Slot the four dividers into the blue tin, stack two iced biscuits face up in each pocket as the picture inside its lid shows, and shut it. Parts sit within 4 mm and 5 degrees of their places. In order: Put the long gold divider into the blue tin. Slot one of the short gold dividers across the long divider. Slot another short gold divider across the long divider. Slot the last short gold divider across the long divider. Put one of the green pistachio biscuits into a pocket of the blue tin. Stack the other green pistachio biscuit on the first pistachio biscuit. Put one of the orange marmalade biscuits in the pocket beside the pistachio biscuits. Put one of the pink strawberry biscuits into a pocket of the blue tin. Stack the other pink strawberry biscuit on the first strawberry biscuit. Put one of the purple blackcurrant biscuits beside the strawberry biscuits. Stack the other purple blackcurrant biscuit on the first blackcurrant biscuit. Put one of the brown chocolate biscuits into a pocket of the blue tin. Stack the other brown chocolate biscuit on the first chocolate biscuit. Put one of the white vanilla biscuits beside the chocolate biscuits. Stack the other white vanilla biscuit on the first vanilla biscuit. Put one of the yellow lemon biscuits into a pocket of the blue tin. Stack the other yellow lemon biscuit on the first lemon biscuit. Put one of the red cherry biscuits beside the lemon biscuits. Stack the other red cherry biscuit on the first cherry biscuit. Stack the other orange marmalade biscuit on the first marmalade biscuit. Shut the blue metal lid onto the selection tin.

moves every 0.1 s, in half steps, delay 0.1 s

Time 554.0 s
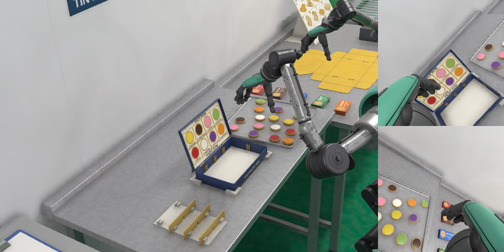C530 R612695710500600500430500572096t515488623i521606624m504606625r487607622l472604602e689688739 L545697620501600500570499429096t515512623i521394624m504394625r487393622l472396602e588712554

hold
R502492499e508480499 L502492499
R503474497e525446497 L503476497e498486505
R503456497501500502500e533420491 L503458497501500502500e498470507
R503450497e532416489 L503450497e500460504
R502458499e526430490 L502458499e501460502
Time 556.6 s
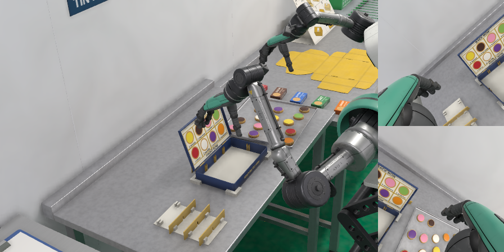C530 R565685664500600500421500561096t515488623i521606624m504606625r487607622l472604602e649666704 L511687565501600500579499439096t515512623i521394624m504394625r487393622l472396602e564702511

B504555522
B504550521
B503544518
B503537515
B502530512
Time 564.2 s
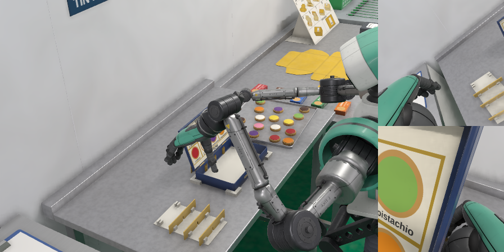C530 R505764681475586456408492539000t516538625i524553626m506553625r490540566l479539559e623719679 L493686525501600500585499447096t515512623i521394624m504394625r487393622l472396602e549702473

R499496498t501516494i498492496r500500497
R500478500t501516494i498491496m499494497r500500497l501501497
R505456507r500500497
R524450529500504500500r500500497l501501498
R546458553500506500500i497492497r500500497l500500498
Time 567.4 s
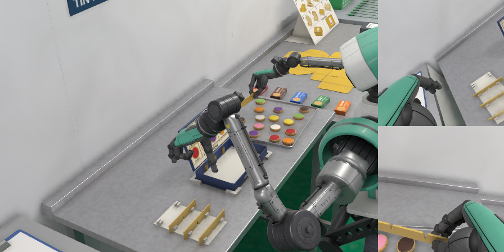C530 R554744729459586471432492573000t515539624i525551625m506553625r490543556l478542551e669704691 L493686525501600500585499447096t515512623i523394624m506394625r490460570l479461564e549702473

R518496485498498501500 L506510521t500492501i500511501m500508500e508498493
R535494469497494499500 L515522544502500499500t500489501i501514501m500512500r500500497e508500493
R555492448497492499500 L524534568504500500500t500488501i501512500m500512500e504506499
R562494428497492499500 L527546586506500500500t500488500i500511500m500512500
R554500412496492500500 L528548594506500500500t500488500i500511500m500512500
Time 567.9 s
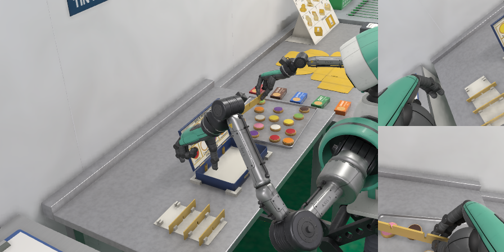C530 R563743721460586468429493570000t515539624i525551625m506553625r490543556l478542551e677701690 L496692536501600502585500447075t515500625i524411626m506407625r490460566l479461560e550702472

R536510400496492500500 L529550596506500500500t500488500i500512500m500512500
R507516396496492500500 L530550598506500500500t500488500i500512500m500512500e494474500
R481520396497494499500 L529552596508500499500t500489500i500512500m501512500e481494516
R462518397497494499500 L529550596508500499500t500490500i500513500m501512500e461532543
R450512399497494499500t503516494 L529550600508500499500t500491500i500506500m500512500
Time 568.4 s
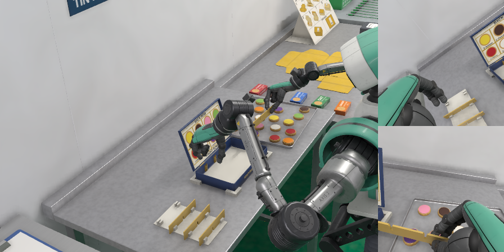C530 R566747695463586464425495566000t515539624i525551625m506553625r490543556l478542551e687695687 L504705560501600506585502447038t515481625i524430626m506427625r490460566l479461560e548699473

R443506404497494499500 L529548602507500502500t500490500i500506500m500505500
R439504406497496499500 L531550600507500502500t500491500m500506500
R438504408498496501500e429546511 L530548598507500502500t500497499i500505499m500503499
R438502408498496501500e421542507 L529550596506500500500t501489497i499508498m499509498r500500498l500500498
R440502412497496499500 L530550598506500500500t500499500i500501500m500501500r499500500l500501500
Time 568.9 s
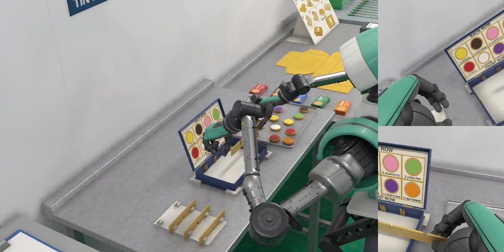C530 R551748670465585461422497563000t516539624i525551625m506553625r490543556l478542551e673705690 L512718587501599512585505447017t515470624i524439625m506438625r490460566l479461560e537713492

R442502418497496499500 L530552598506500500500t500493498i499502499m500502499r500500499l500500499
R453502435 L530550598507500502500t499503501i500496501m500497501r500500501l500500501
R466500453500498500500 L529550596507500502500
R483500474 L530548593506500500500
L528546588506498500500
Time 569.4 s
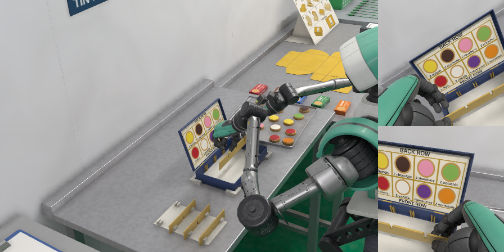C530 R539749652467585459421498561000t516539624i525551625m506553625r490543556l478542551e655715690 L519732613501599516585507448014t515467624i523439625m506438625r490460566l478461560e533724514

L521536571506498500500
L515526550504500500500
L508514525
hold
hold
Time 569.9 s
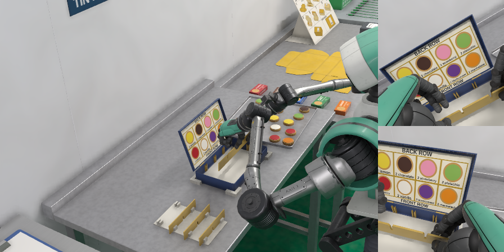C530 R539749652467585459421498561000t516539624i525551625m506553625r490543556l478542551e654715689 L524739627502598519585509448015t515468624i523439626m506438625r490460566l478461560e535729527

hold
hold
hold
L498518501502498499500
L497536503504498500500
L498546507e509512486
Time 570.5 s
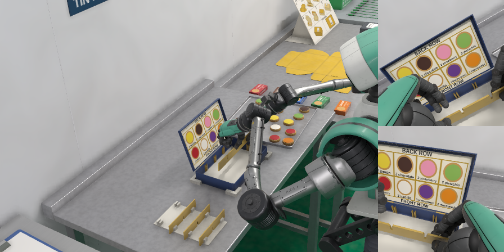C530 R539749652467585459421498561000t516539624i525551625m506553625r490543556l478542551e654715689 L524740627501598520585509449015t515468624i523439626m506438625r490460566l478461560e535730526

L498540507502500499500t500498500i500503500m500503500
L500526506t500496500i500505500m500505500
Rt504516494 Li500506500
Lt500496500i500506500m500505500
Lt500497500i500506500m500505500
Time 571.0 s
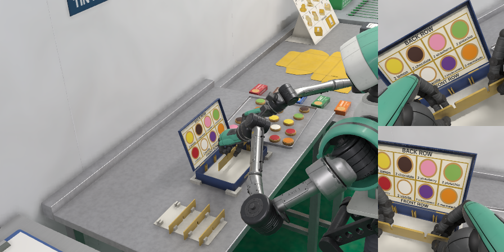C530 R539749652467585459421498561000t516539624i525551625m506553625r490543556l478542551e654715689 L523749629502598521586510449007t515465624i523443626m506442625r490460566l478461560e537732525

Lt500497501i500505500m500505500
Lt500496500m500504500
L500500500t500497499i499503499m500501499
Lt501491496i499506497m500503497r500499498l501500498
Rt503513496i497493497m500495498 Lt502485494i498508496m500506496r500500497
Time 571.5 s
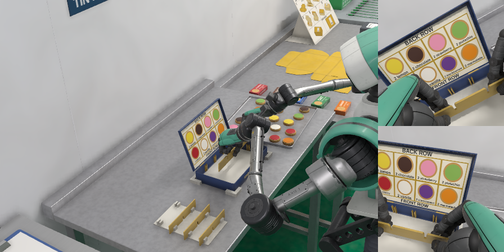C530 R539749652467585459421498561000t516539624i525551625m506553625r490543556l478542551e654715689 L523749629502598522586510449000t515463625i524448626m506447626r490460566l478461560e537732525

Rt501504499i499498499m500498499 Lt502485494r500500497l501500497
Rt500499500i500501500m500501500 Li498508497r500500497
Rt500499500i501501500 Li498509497r500500497l501500497
Rt500498500i500502500m500502500 Lm499506497r500500497
Rt500498500i500502500m500503500 Lr500500497l500500498
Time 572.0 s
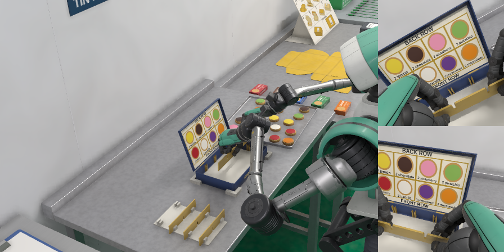C530 R539749652467585459421498561002t516537625i525553626m506554625r490543556l478542551e654715689 L523749629502598522586510449000t515461624i524448626m507448624r490460562l479461556e537732525

Rt500495500i500507500m500506500r500499501l500499501 Lr500499497l500500498
Rt500494500i500509500m500507500r500499502
Rr500498506l501498505 Lr500499498l500499498
Ri499504500r500499504l501499503
Rt500500499r500499507l501499506
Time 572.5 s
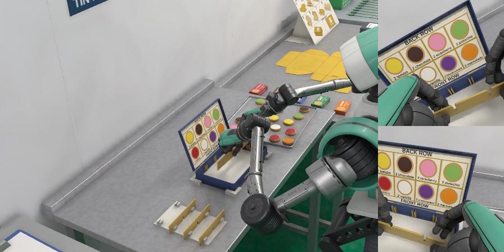C530 R539749652467585459421498561016t515531625i525561625m506562625r490542558l478541553e654715689 L523749629502598522586510449000t515461624i524449626m506448624r490459558l479460553e537732525

Rr500499505 Lt502485495r499499499l500499499
Rt500501500r500499504l500499504
hold
R503498503r500500501 Lm499506498r500498499l500499499
R514494518
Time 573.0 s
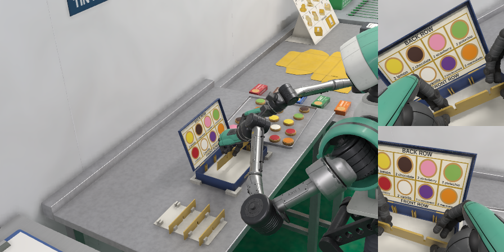C530 R539749652467585459421498561017t515531624i524563625m506562625r490540566l478539559e654715689 L523749629502598522586510449000t515461624i524449626m506448624r490458556l478459551e537732525

R525488537
R541484555504500499500
R551480564509500494500 L500498500
R560480571515500488500 L494496502494498502500
R564480576521500481500 L488492503491498504500
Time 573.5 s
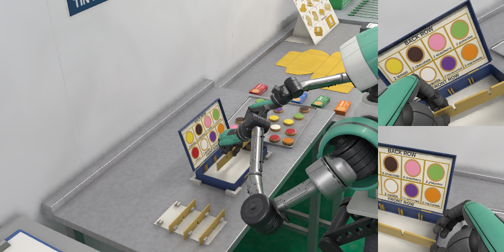C530 R547746663468587462421497561017t515531625i524563625m506562625r490540566l478539559e664709691 L523749629502598522586510449000t515462624i524449626m505448625r490457556l478458551e537732525

R570480580524502478500 L486490503489500504500
R570478580525502477500 L486492503489500504500
R570480580525500477500 L493494503
R570480580525500477500
R569482576524502480500
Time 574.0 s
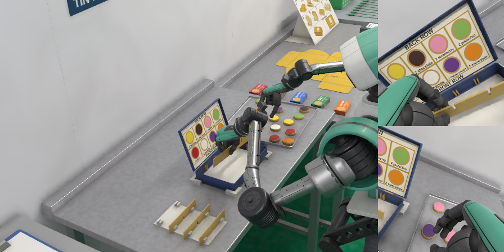C530 R565741684484597481421499561017t515531625i524563625m506562625r490540566l478539559e677699690 L520747629499599514586508449000t515462624i524449626m505448625r490456556l478458551e536730529

R565482571522502480500
R551486557518500485500
R536490542513500489500
R520494522508500493500
hold
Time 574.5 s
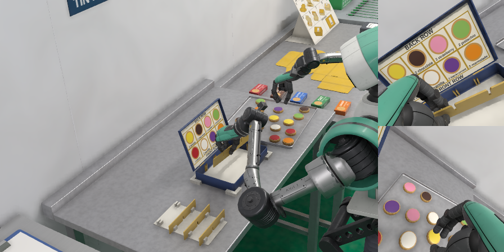C530 R580737702499600499421500562017t515531625i524563625m506562625r490540566l478539559e686693687 L520747629498599514586508449000t515462624i524449626m505448625r490456556l478458551e536730529

hold
hold
hold
L499508498500498496500
L497518499502496493500
L497524499503496490500
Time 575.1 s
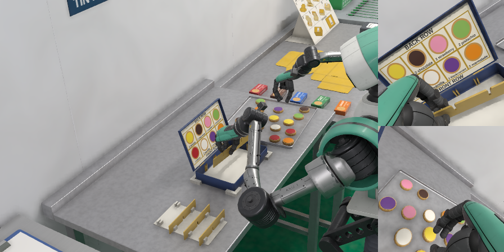C530 R581737703500600500421500562017t515531625i524563625m506562625r490540566l478539559e686693687 L520748629499599514586507450000t515462624i524449626m505448625r490456556l478458551e536730529

L497522499503496492500
L497520499502498495500
L500520500
L503514501
L503506503
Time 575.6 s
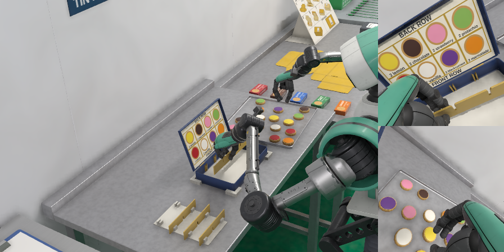C530 R581737703500600500421500562017t515531625i524563625m506562625r490540566l478539559e686693687 L520754629505599515588503452000t515462624i524449626m505448625r490456556l478458551e537733528

L501502504
L501504502502500499500t503485494i497509496
L500506500504500499500
L499510496506500498500
L499512496505500496500
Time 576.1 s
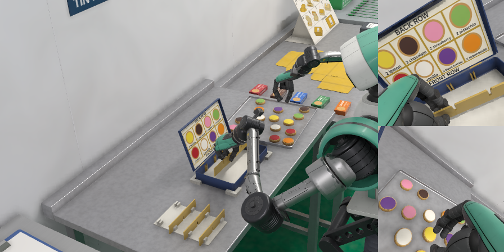C530 R581737703500600500421500562017t515531625i524563625m506562625r490540566l478539559e686693687 L520755630505598517588504452000t515462624i524449625m505448625r490456556l478458551e538733527

L499512496505500496500
L499512498
L499514498
L499518498
L501522497
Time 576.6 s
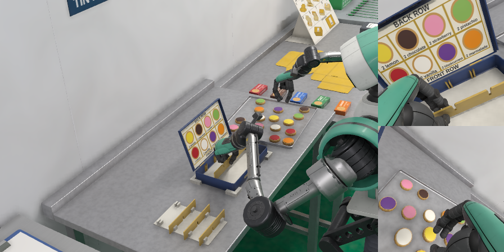C530 R581737703500600500421500562017t515531625i524563625m506562625r490540566l478539559e686693687 L520759629507598520588503452000t515461624i524449625m505448625r490456556l478458551e539735525

L501522497
L501520497
L500514500
L500510500t502489496i498507497m500504497
Lt501496499i499502499m500502499
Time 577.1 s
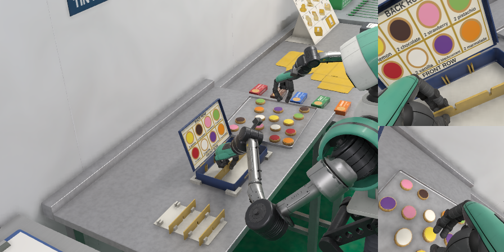C530 R581737703500600500421500562017t515531625i524563625m506562625r490540566l478539559e686693687 L520764629507598520588503452000t515461624i524449625m505448625r490456556l478458551e540737524

L500502500t500501500i500499500m500499500
L500500500t500501500i500499500m500499500
Lt500502500i500498500m500498500
Lt500502500i500497500m500497500
Lt500506500i500493500m500493500r500501501l500501501
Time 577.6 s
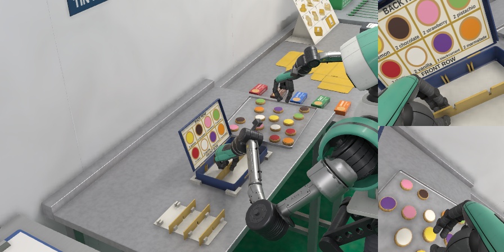C530 R581737703500600500421500562017t515531625i524563625m506562625r490540566l478539559e686693687 L520765629507598520588503452002t515464624i524447626m506446625r490456556l478458551e541737523

Lt500505500i500492500r500501502
Lt500502500r500501505l501502505
L500496500r500503505l501501503
L501476497m501499500r500502506l501501506e489488500
L498454490i499500500r500501505
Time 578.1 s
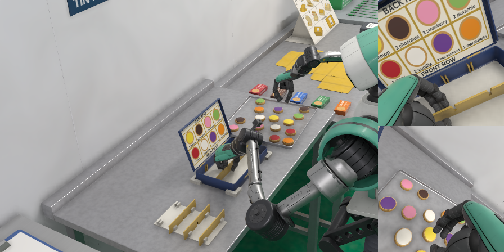C530 R581737703500600500421500562017t515531625i524563625m506562625r490540566l478539559e686693687 L520765629507598520588503452014t515468624i524439625m506439625r490459560l478460554e541737523

L490450459499500503500l500501504
L483460425495502504500r500500502
L476472400493502505500
L474480390493502505500
L473486388494502507500
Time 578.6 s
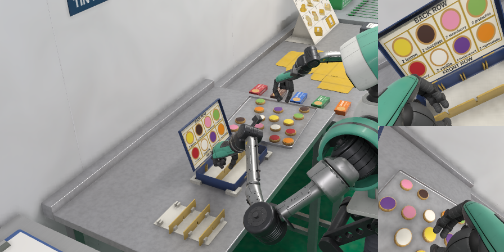C530 R581737703500600500421500562017t515531625i524563625m506562625r490540566l478539559e686693687 L517754616505598518587505451014t515468624i523439625m507438625r490460566l478461559e538731512

L474488390494502507500e518442388
L473492388493502505500e524426387
L473494388493502505500
L473496388493502505500
L473496388493502505500
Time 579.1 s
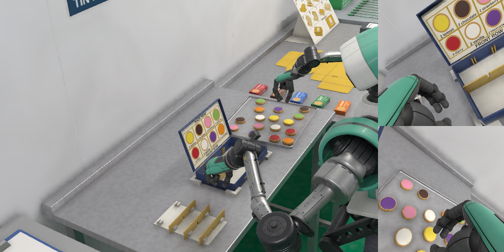C530 R581737703500600500421500562017t515531625i524563625m506562625r490540566l478539559e686693687 L510752586499599513586507450014t515468624i523439625m507438625r490460566l478461559e544715483

L474498390493502505500
L474498390493500505500
L473498393494500507500
L475500398496500506500e562384484
L481512424497502503500
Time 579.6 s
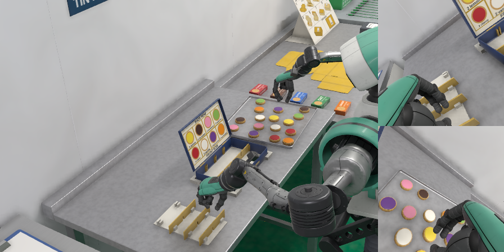C530 R581737703500600500421500562017t515531625i524563625m506562625r490540566l478539559e686693687 L503751560494600508585509448014t515468624i523439625m507438625r490460566l478461559e558678466

L489522455
L495520481498500501500
hold
hold
hold
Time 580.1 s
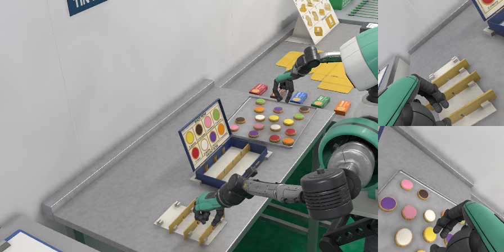C530 R581737702500600500421500562017t515531625i524563625m506562625r490540566l478539559e686693687 L500754546492600506584510447014t515468624i523439625m507438625r490460566l478461559e564670465

hold
L497516497
L493532492
L493538494
L497536497t500498500i500503500m500503500
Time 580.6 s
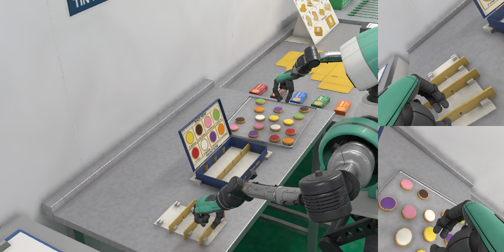C530 R581737703500600500421500562017t515531625i524563625m506562625r490540566l478539559e686693687 L499757545492600505584510447014t515468624i523439625m507438625r490460566l478461559e563672465

L500522500t500496500i500505500m500505500
L500510500i500505500m500505500
Lt500496500i500506500m500505500
Lt500497500i500506500m500505500
Lt500497501i500506500m500505500
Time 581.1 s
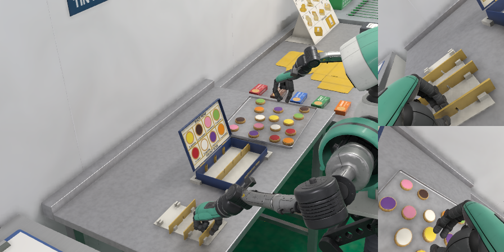C530 R581737703500600500421500562017t515531625i524563625m506562625r490540566l478539559e686693687 L499763545492600505584510447006t515464624i523443626m507443625r490460566l478461559e561675465

Lt500496500i500502499m500504499
Lt500498499i500503499m499502499
Lt501492497i499506498m499504498r500500499l501500499
L502496499t502486495i498507497m499507497r500500497l501500497
L502476499t502484494i498507497m499507496
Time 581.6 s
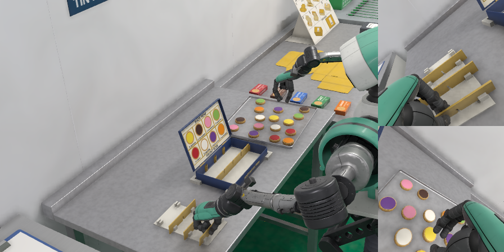C530 R581737703500600500421500562017t515531625i524563625m506562625r490540566l478539559e686693687 L498763545492600505584510447000t515462624i524449626m506447626r490460566l478461559e561676465

L504456505500502500500i498507497r500500497l501500497
L510446526500512500500r500500497l501499497
L516452552498522501500
L520468574498532501500i499504498r500500497l500500498
L523482586500536500500i499504498l500500498
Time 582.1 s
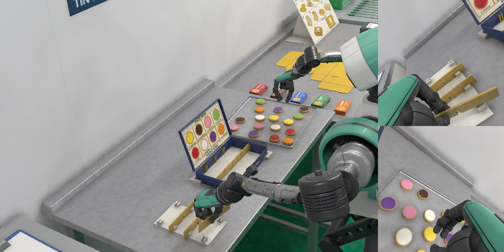C530 R581737702500600500421500562017t515531625i524563625m506562625r490540566l478539559e686693687 L500753550492600505580510441000t514462624i523451625m505448625r490460561l479460554e562672466

L524488589501538502500i499504498r500499497
L524488589501540502500
L524488589501540502500l500499499
L524488589501538502500e461638548
L525488591500538504500i498504498r499499499l500499499e461620565
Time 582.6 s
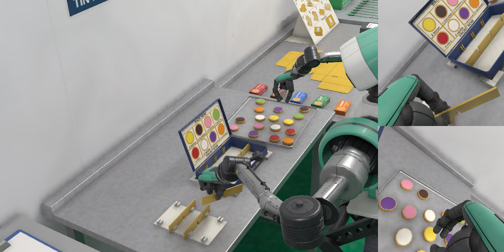C530 R581737702500600500421500562017t515531625i524563625m506562625r490540566l478539559e686693687 L506749573494600507555510417000t514462624i524451625m505448625r490459557l479460552e552696470

L525490591500540504500
L525492591500540504500
L525494591501538502500r500499499l500499499
L524494589501538502500
L524496589499538503500
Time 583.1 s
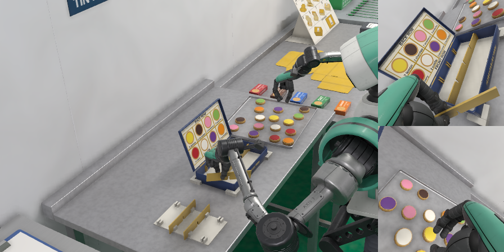C530 R581737703500600500421500562017t515531625i524563625m506562625r490540566l478539559e686693687 L512747595494599509526510404000t514462624i523450625m505448625r490458557l478459551e541721490

L524496589499538503500
L526496589501538502500
L526498589501538502500
L524500589501538502500
L524500589501538502500
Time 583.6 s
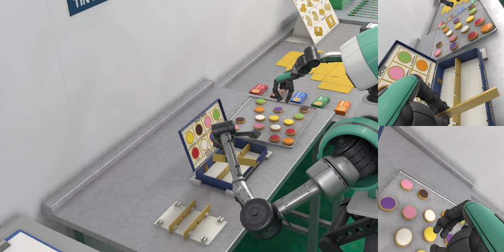C530 R581737703500600500421500562017t515531625i524563625m506562625r490540566l478539559e686693687 L520747621496599510488509401000t514462624i523450625m505448625r490458556l478458551e535727516

L524500589501536502500
L524500587501536504500
L521500582500534504500
L517500566501528502500
L514498546501518502500
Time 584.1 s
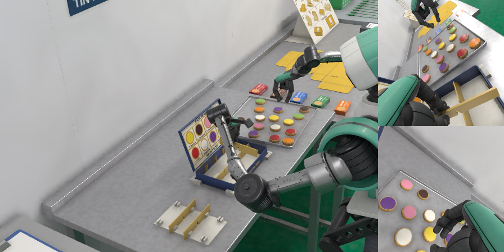C530 R581737703500600500421500562017t515531625i524563625m506562625r490540566l478539559e686693687 L526747644498599510456508411000t514462624i523450625m505448625r490458556l478458551e534724542

L506500521501510502500m500505498r500499500
L502498506
hold
hold
L500504500498494501500
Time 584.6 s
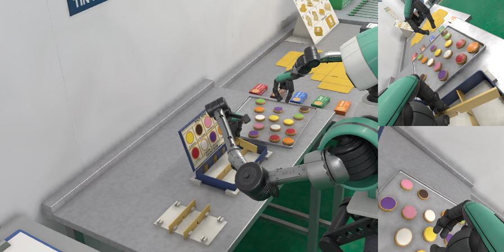C530 R581737703500600500421500562017t515531625i524563625m506562625r490540566l478539559e686693687 L528747650498599511447508415000t514462624i523450625m505448625r490457556l478458551e535722549

L501508504496490500500
L501510504496488500500
L501510504496488501500t503483494m500506497
L501510502496488501500
L501508502496490501500
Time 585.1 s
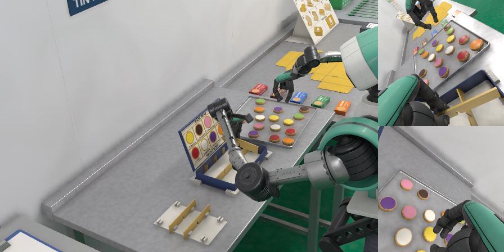C530 R581737703500600500421500562017t515531625i524563625m506562625r490540566l478539559e686693687 L528749651497600507454505411000t514462624i523450625m506448625r490457556l478458551e536723549

L501506502
L501502502498498501500
hold
hold
L501498497
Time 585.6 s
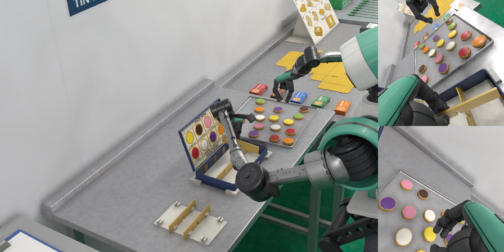C530 R581737703500600500421500562017t515531625i524563625m506562625r490540566l478539559e686693687 L528751651496600505458503409000t514462624i523450625m506448625r490457556l478458551e536723550

hold
L501506497
L500516500
L502516499
L503508497
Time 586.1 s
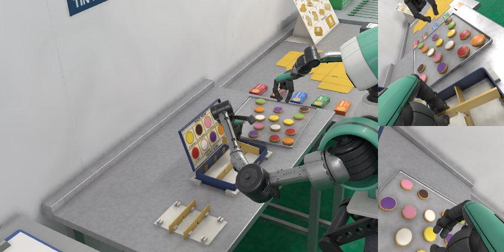C530 R581737703500600500421500562017t515531625i524563625m506562625r490540566l478539559e686693687 L528753651496600505458503409000t514462624i523450625m506448625r490457556l478458551e536724549

L503502497
L502504499499500498500
L500506500498500494500
L496510501494500491500
L496510501494500491500
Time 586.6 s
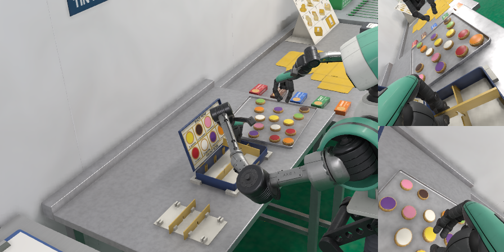C530 R581737703500600500421500562017t515531625i524563625m506562625r490540566l478539559e686693687 L529754651499600504458503409000t514462624i523450625m506448625r490457556l478458551e536724549

L497512503495500493500
L498512501
L498514501499500498500
L499518498
L500520500
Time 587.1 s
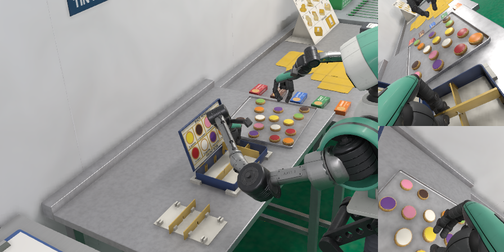C530 R581737703500600500421500562017t515531625i524563625m506562625r490540566l478539559e686693687 L528758651503600501459502409000t514462624i523450625m506448625r490457556l478458551e537724551

L500520500
L500520500
L500516500
L500510500t502487496i500501500m500505498
Lt501496499m500502499
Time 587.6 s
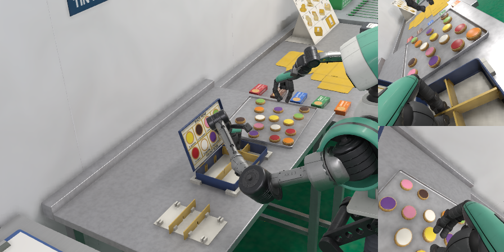C530 R581737703500600500421500562017t515531625i524563625m506562625r490540566l478539559e686693687 L528763651503600501459502409000t514462624i523450625m506448625r490457556l478458551e538726551

L499502498t500501500i500499500m500499500
Lt500502500
Lt500502500i500498501m500498500
L500500500t500502500m500498500
Lt500505500i500491501m500494500r500501501l500501501
Lt501506500i500487500m500493500r500500503l501503503
